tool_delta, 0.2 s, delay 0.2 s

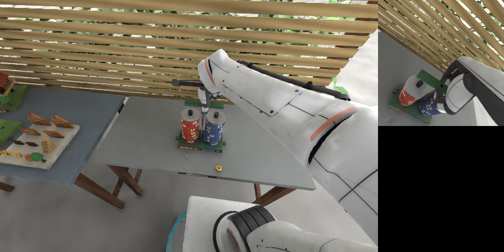R 69 449 485, 0 100 5, 13 -5 99, 11, tips 24 44 154, 25 88 156, 9 64 89, -14 60 79, -31 59 72. Base. Camera 736, 0 77 63, 100 0 0

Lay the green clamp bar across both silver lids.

R498502509500500500489t501508497i501492496m500500500r500500500l501500500 B500500500
